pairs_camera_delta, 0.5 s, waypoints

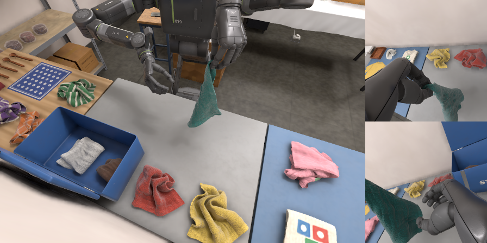R -58 -150 690, 82 56 12, -44 75 -49, 33, tips 15 23 124, 21 71 125, 4 71 125, -13 71 122, -27 73 110. L 91 -169 495, -18 54 83, -27 -83 48, 0, tips 14 -39 125, 20 -51 126, 5 -52 126, -13 -48 121, -27 -49 109. Base. Camera 1514, 0 -54 -84

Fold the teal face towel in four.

R: grip=+1 thumb thumb_x=+0 thumb_y=+0 thumb_z=+0 index index_x=+0 index_y=+1 index_z=+0 middle middle_x=+0 middle_y=+0 middle_z=+0 ring ring_x=+0 ring_y=-1 ring_z=+0 little little_x=-1 little_y=+0 little_z=+0 | L: position x=+0 y=+0 z=+0 thumb thumb_x=+4 thumb_y=-26 thumb_z=-11 index index_x=-1 index_y=+13 index_z=-6 middle middle_x=+0 middle_y=+8 middle_z=-4 ring ring_x=+0 ring_y=+0 ring_z=+0 little little_x=+0 little_y=+0 little_z=+0 | base forward=+0 left=+0 turn_left=+0.0
